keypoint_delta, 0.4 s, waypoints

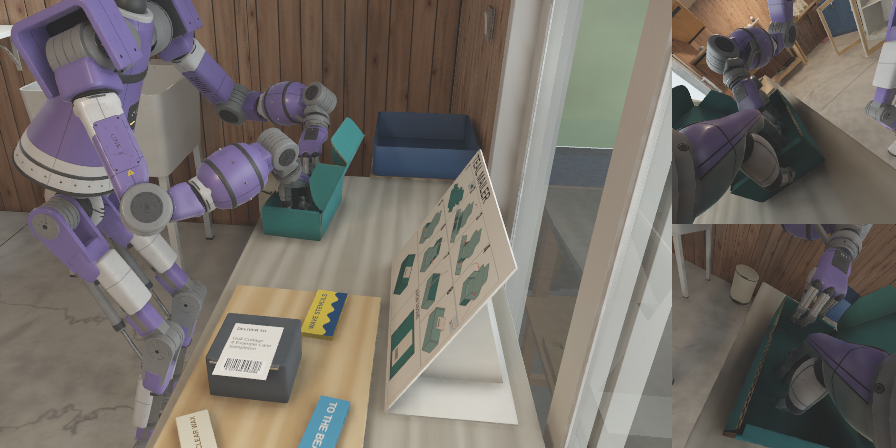R -95 627 1220, -2 100 -8, 40 8 92, 21, tips 15 29 124, 24 65 126, 6 65 125, -10 40 66. L -68 599 1362, 5 99 -14, 23 13 96, 16, tips 15 -32 123, 24 -63 125, 6 -62 124, -10 -43 56. Base. Camera 646, 0 47 88, 100 -1 0

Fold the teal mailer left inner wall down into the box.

R500512500494498489500501502i502514502m500500500r500500500 L482512491539492530536501518t500503500i500498500m500496500r500500500 B500500500
